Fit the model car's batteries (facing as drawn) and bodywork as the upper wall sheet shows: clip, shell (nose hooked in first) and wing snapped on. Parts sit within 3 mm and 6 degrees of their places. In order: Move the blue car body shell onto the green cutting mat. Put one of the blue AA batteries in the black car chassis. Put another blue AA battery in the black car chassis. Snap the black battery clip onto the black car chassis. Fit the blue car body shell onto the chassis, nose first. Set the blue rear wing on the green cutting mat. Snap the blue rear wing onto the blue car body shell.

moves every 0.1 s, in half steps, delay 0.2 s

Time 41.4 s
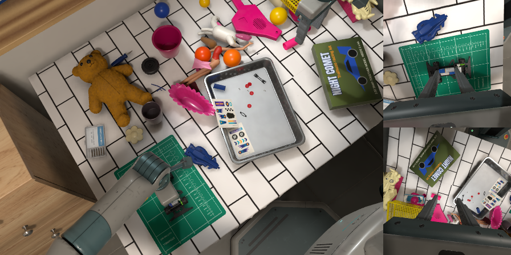C571 R564724401500600500427500431060e645683393 L462767298500600500553500415049e422671229

hold
hold
L500498497500500500510
L500498497500500500509
hold
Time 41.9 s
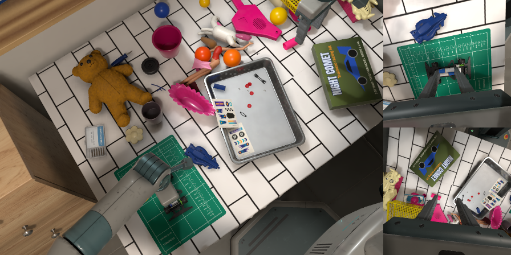C571 R564724401500600500427500431060e645683393 L462768298500600500553500415049e422671229

hold
L502496497
L506486492
L513474487
L521476476500502500500e502482491
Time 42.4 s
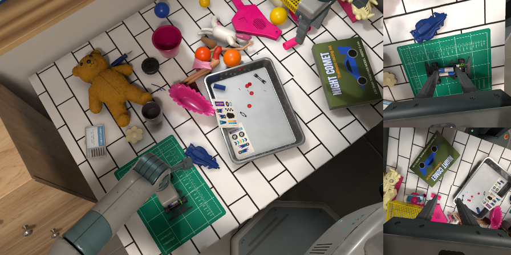C571 R564724401500600500427500431060e645683393 L462768298500600500553500415058e422671229

L530488468e499488489
L528506466e498502493
L521514476e499510502
L511518486e499510504
L505516494
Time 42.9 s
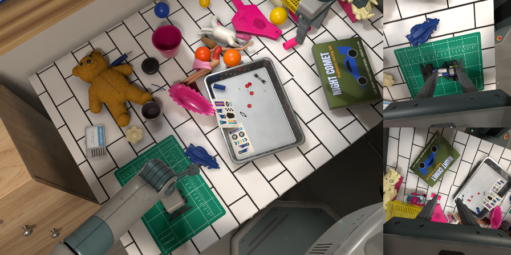C571 R564724401500600500427500431060e645683393 L467765293500600500552500415058e422669227

L502514497
L501514498
L501514498
L500514497
hold
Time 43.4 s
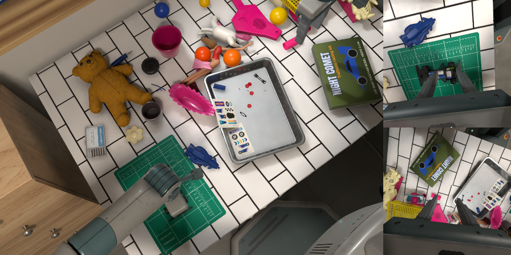C571 R564724401500600500427500431060e645683393 L468769292500600500552500415058e421671228

hold
hold
R485512493500500500464 L500492497
R471528488 L500470497
R452550483500498500500 L498438499
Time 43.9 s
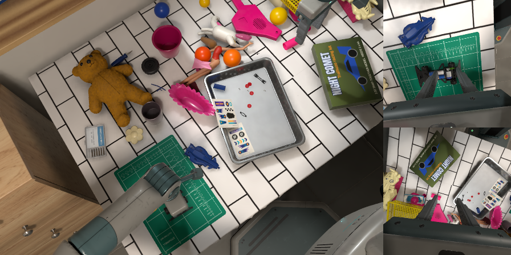C571 R564724401500600500427500431060e644683393 L468769292500600499552499415058e421671228

R442564480500496500500 L501412498
R434576477 L501402498e510442480
R430580476500496500500 L501406498e511446483
R426582475500496500500 L501422498e509454485
R426582475500496500500 L501440498e507468490
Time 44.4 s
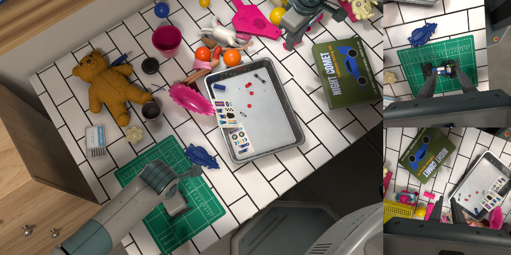C571 R554735398500600500429500430024e637687395 L468756292500600500552500415058e422664225

R430580476500496500500 L500464497
R440574479
R457564484502496501500
R472550491
R486530495
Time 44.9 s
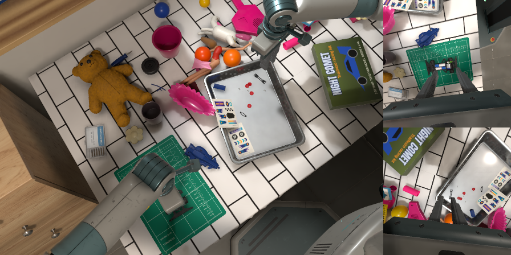C571 R538754393501600499431500428024e622695398 L468744292500600500552500415058e424656222

hold
hold
hold
hold
hold
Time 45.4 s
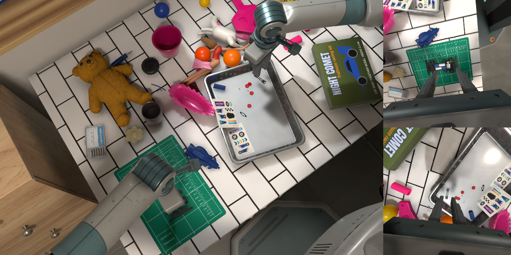C571 R534761392501600500431500427024e619699397 L468744292500600500552500415058e424656222

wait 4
R503498500
hold
hold
hold
R501520498 L501498498
R501544498499500502500
R501556498
R500552500
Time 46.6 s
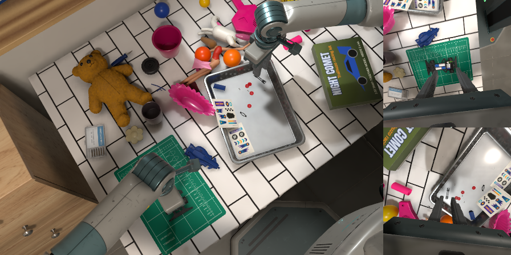C571 R535761392500600500431500427024e619699397 L468744292500600500552500415058e424656222

R500540500
R500528497
R500514497
hold
hold
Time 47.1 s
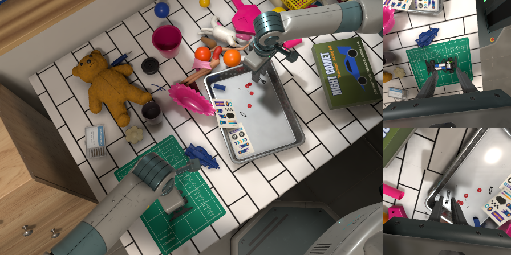C571 R535772392500600499431499427024e620705397 L468744292500600500552500415058e424656222

hold
R501498498500502500476
hold
hold
hold
hold
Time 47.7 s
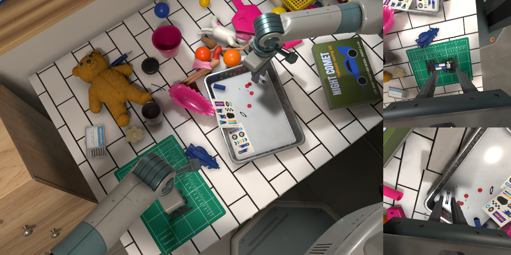C571 R535773392500600499431499428024e620705397 L468744292500600500552500415058e424656222

hold
hold
hold
hold
hold
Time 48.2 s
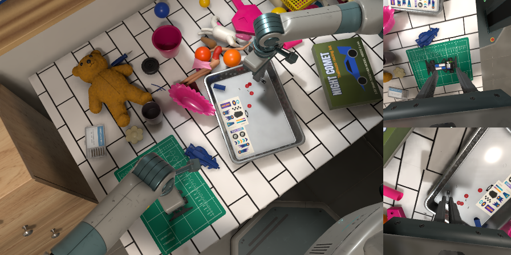C571 R535773392500600499431499428009e620705397 L468744292500600500552500415058e424656222

hold
hold
hold
hold
hold
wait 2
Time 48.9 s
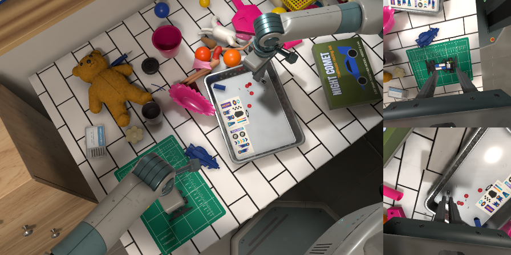C571 R535773392500600499431499428009e620705397 L468744292500600500552500415058e424656222

R501474498 L507490508506502489500
R500448497500498503500e502470504 L511484519510502477500
R495424494496496512500e518466503 L515476527513500467500
R488416486493494522500 L516474528515500461500
R480418474488492531500 L517472531516500459500
R471426460486492537500 L517472531516500459500
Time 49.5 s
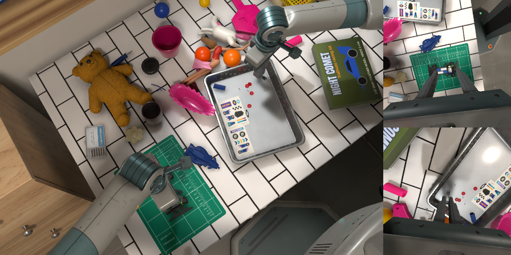C571 R534764392496600498432496427009e621701397 L470741295514599505551497414058e423659218

R463438446484490541500 L517470531516500459500
R459448438484490543500 L517470531516500459500
R456452433486490545500 L517470531517500458500e491544478
R457452431486492545500 L517470531517500458500
R455450430486492545500 L515468529517498458500
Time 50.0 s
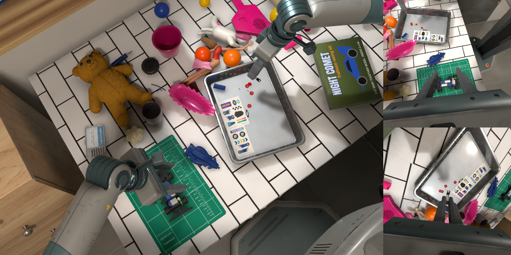C571 R527750382468594487442470424009e631700396 L473735302544589516549491414058e420669210

R457450431487492543500 L515466529516498459500
R457450431489492544500 L515466529516498459500
R458450433489492544500e527518491 L515464529516500459500
R458448433490492545500 L514464528517500458500
R458446433490492545500 L512464530517500458500
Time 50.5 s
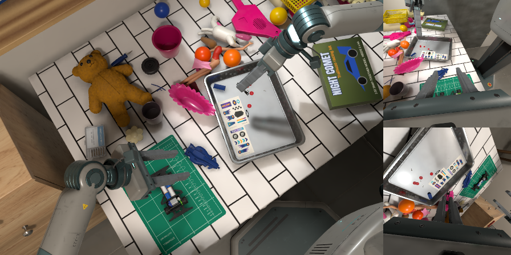C571 R517739367440577476461447425009e639703394 L477728309569568526547487412058e419679207

R460446434490494545500 L511464529517500458500
R460446434490494545500 L511464529516500459500
R460448434492494547500 L512464527516498459500e502554517
R460446434492496547500 L512462527516498459500e503554515
R463446434492496547500 L509462527517498458500e505558519
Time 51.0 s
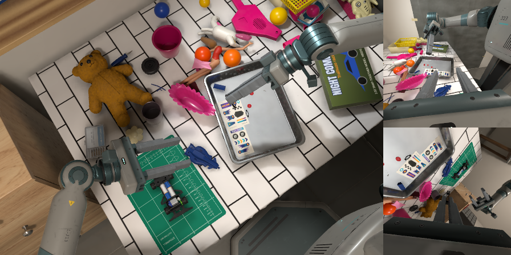C571 R507728352420551468486432428009e643708392 L479720316586539533542484410058e418692208

R464444435492496547500 L509462527516500459500
R464444435492498547500 L508464526516500462500
R466446436491498544500 L507468523517500468500
R471450440492498540500 L506478515528500484500
R476456449496500532500 L502488507543500503500
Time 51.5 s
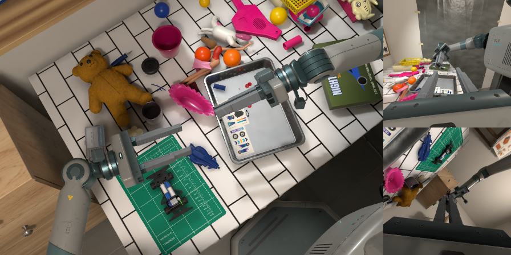C571 R498716338408518464513428432009e639720390 L481712322593508536537483409058e419704212

R486472466497500520500 L503494500563500520500
L502496497578500530500e508534503
L502498497587500534500
L501500498587500534500
L501500498577500531500
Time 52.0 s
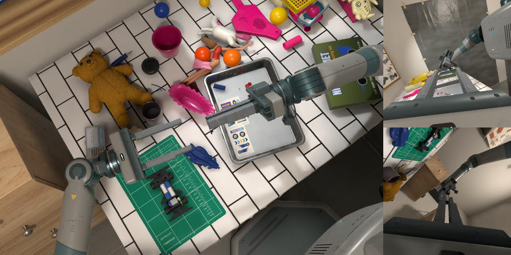C571 R494709330407500463526429434009e631736385 L481710324593500536535525410058e421713214

L501498498562500525500e508526506
R501498498 L501498498539500515500
hold
hold
hold
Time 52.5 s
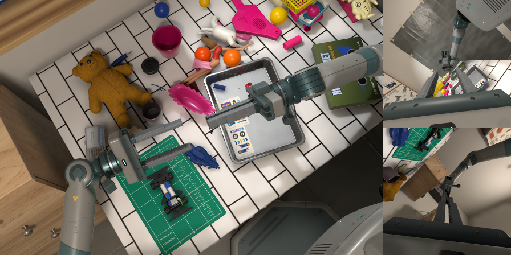C571 R494709330407500463526429434009e631736385 L481710324593500536526570434058e423720215

L521498506
L539500512
L555500520502500501500
R501498498 L559500522
L554498519e503504525
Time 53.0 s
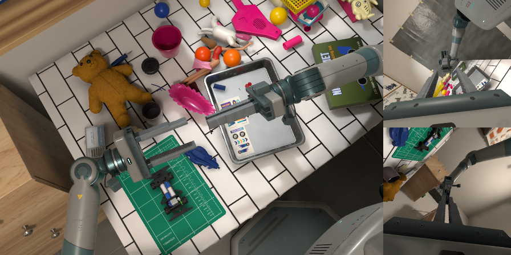C571 R494709330407500463526429434009e631736385 L485711325593500536526571434058e423721216

L542498515e503502522
L531498509e502502517
L524498506e503504515
L515498504e503502510
Le502502507
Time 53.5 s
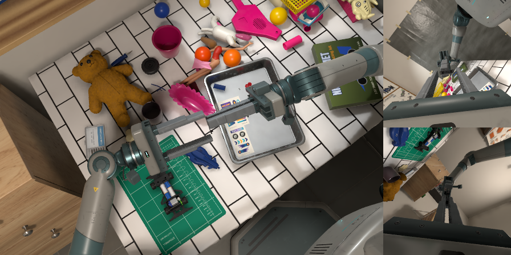C571 R494709330407500463526429434009e631736385 L495711329593500536525571435058e424722221

L503498500
hold
hold
L501498498501500498460
L501498498501500498460
L501498498500500500460
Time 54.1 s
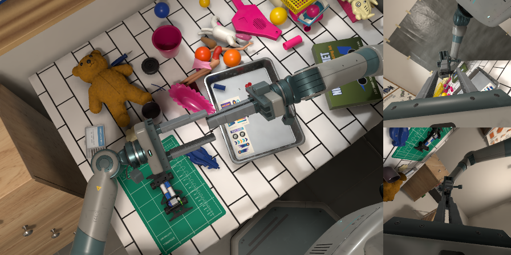C571 R494709330407500463526429434009e631736385 L496711330593500536526571435058e424722221

L501498498500500500490
L501498498500500500490
L501498498500500500490
hold
hold
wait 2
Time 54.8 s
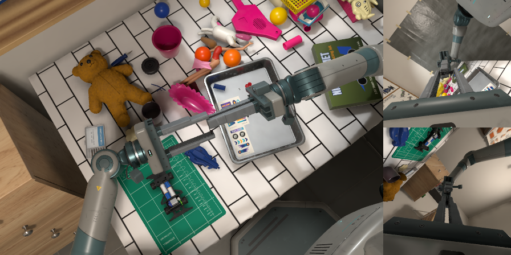C571 R494709330407500463526429434009e631736385 L496711330593499536526571435045e424722221

R501498498500500500518
hold
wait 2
R513498503
R534498511
R558500520501500498500 L490502493500500503500
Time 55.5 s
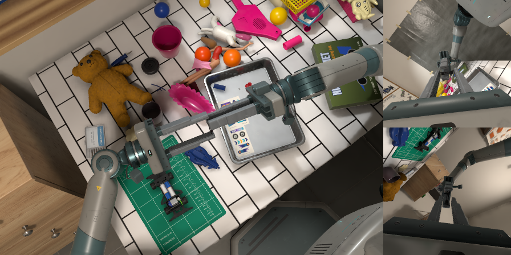C571 R494709330407500463526429434027e631736385 L496711330593499536526571435045e424722221

R576500526503500492500 L472506484500500507500
R578502527506500482500 L461516475499500517500
R569506525510500470500 L459526471500502530500
R560508524514500463500 L463538469499502540500e483446477
R557510521516500457500 L468546470500502546500e483444479
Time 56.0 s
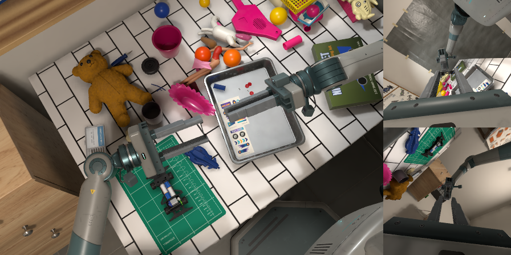C571 R508710336407507464521429433027e648722387 L491712327593505536521573435045e424721219

R557508521516500457500 L472552468499504547500e486446479
R558508520516500457500 L474552468499506547500e489454484
R559506522516500457500 L473552466499506547500e491456488
R560506524516500457500 L473552469499506547500e492454491
R560506524516500457500 L472552468497508546500
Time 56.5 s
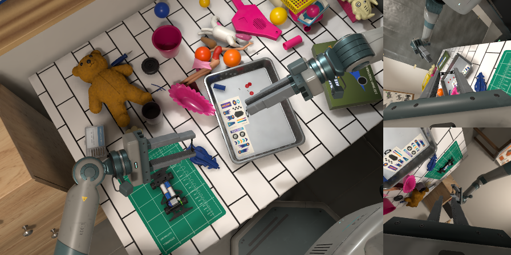C571 R521712341415540467498434425027e658701387 L484723321587536534494575434045e420710214

R560506524516500457500 L472552468497508546500
R559504525516500457500 L473552466497510546500
R560504526516500457500 L473550466496510548500
R560504526517500455500 L470548467495512546500
R562502528517502455500e461462515 L468548466493512545500
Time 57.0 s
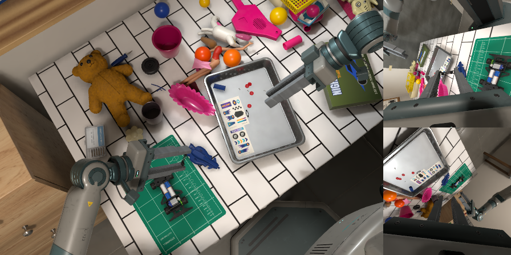C571 R534713347433569474478447418027e658692388 L478735314571565528465567435045e419701211

R560502526517502455500 L468548466493514545500
R562502528516502457500 L470548467493514545500
R562500528517502458500 L470548467491514544500
R564500529519502456500 L470546467491514544500
R562498528519502456500 L470546467490516543500e500478523
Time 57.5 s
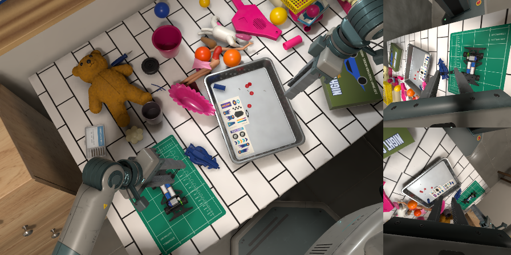C571 R548714353459590484463467413027e651685391 L471747307547586519438547437045e418695212

R562498528517502455500 L470546470490516543500e501476531
R560498526517502458500 L472550474487516543500
R558498527515502464500e468476506 L476552479487516543500
R544496521512502471500e480472503 L481550485488514539500
R526496512 L487550490491512531500
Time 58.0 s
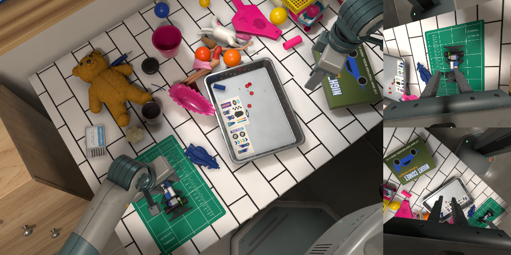C571 R562714359490599496456492411027e642678394 L464758300518598507420519443045e418690216

L493542492494508521500
hold
L500508497498502503500
hold
hold
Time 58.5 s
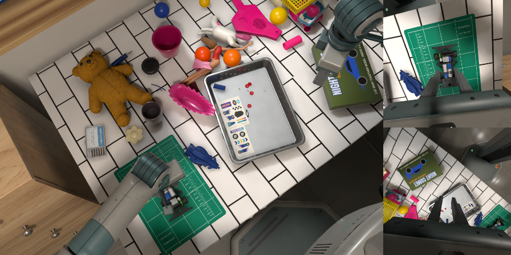C571 R567714362500600500455500411027e640675394 L462767299500600501414500448045e419691225

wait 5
R501500496
hold
hold
hold
L498504496
L498508496
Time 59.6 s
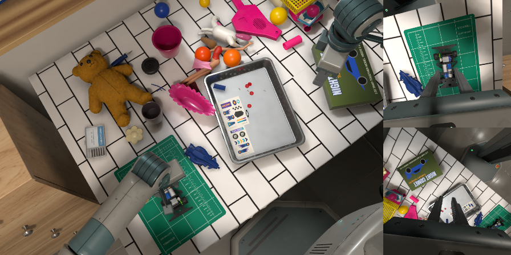C571 R567714362500600500455500411027e640675394 L462767299500600500414500449045e419691226

L498512496
L500510497502502501500
L501508496
L501506496
L500506497
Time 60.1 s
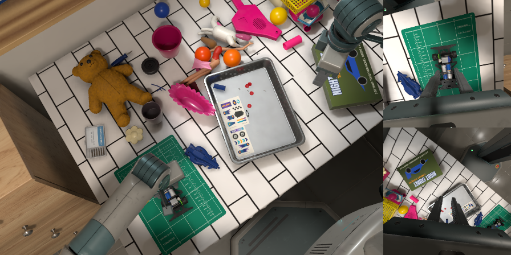C571 R566714362500600500455500411027e640675394 L462769298500600501414500449045e419692225

L500506500
L500506500
L501508498
L501512498
L501516498
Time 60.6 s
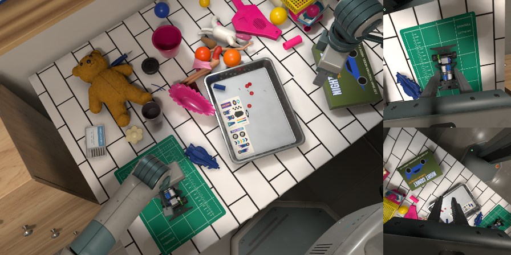C571 R567714362500600500455500411027e640675394 L462770298499600501414500449045e419693225

L500518497
L500520497
hold
hold
hold
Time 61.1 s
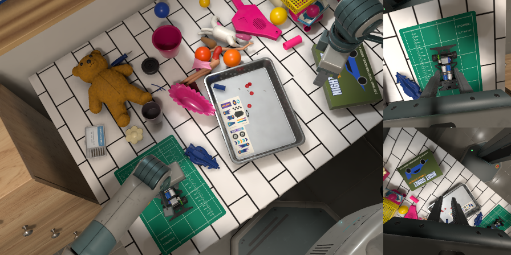C571 R567714361499600500455500411027e640675394 L462770298499600501414500450045e419693225

L501510496
L501500496
L501496496
L500494497
L500492497
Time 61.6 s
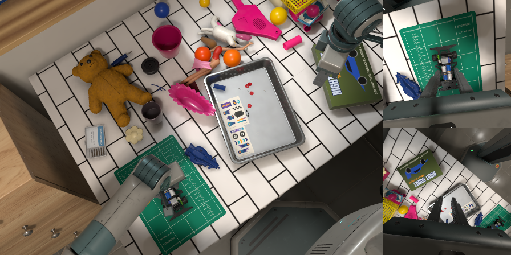C571 R567714362500600500455500411027e640675394 L462770298499600501414500450045e419693225

L501492498
hold
L501496498
hold
hold
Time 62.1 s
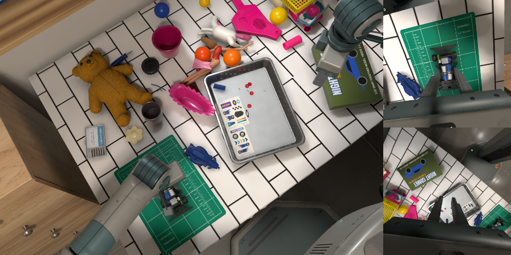C571 R567714362500600500455500411027e640675394 L462769298499600501414500449045e419693225

hold
hold
hold
L501500498
L501502498
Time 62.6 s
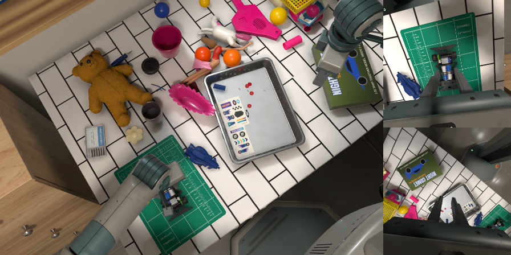C571 R567714362500600500455500411027e640675394 L462769298499600501414500449045e419693225

L501506498
hold
hold
L501500498
hold
